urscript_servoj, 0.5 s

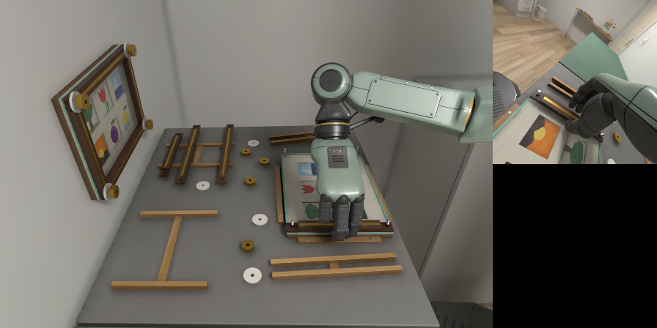R joints -13 7 90 38 -107 -100, 417 197 818, -1 2 -100, -52 85 2, 27, tips 19 33 149, 30 79 150, 8 79 150, -14 49 79. Torso joints 723. Base. Camera 286 685 1306, 47 -66 -58, -83 -55 -4
servoj([-0.2292, 0.1251, 1.5733, 0.6610, -1.8686, -1.7435])
rq_move(194)
set_thumb([0.019, 0.033, 0.149])
set_index([0.030, 0.079, 0.150])
set_middle([0.008, 0.079, 0.150])
set_ring([-0.014, 0.049, 0.079])
set_torso([0.723])
set_base([0.000, 0.000, 0.0000])

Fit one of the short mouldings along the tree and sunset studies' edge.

servoj([-0.2245, 0.1263, 1.5828, 0.6629, -1.8796, -1.7399])
rq_move(193)
set_middle([0.008, 0.080, 0.150])
set_base([0.000, 0.000, 0.0001])
